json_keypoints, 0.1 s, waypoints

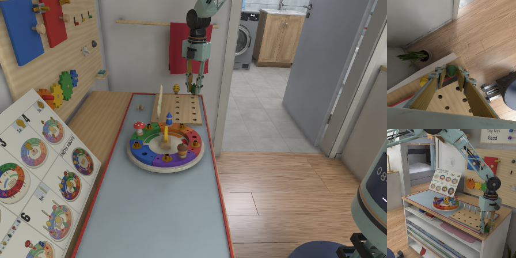R 575 -804 41, 0 0 -100, -82 58 0, 36. Base. Camera 669 435 557, -7 -85 -52, -100 5 6
{"arm": {"points": [574.9, -804.2, 161.5, 597.8, -820.1, 41.5, 552.3, -787.9, 41.5]}, "base": [0.0, 0.0, 0.000]}

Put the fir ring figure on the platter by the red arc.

{"arm": {"points": [575.2, -803.6, 181.5, 594.1, -817.2, 61.5, 556.0, -790.8, 61.5]}, "base": [-0.1, 0.1, 0.000]}
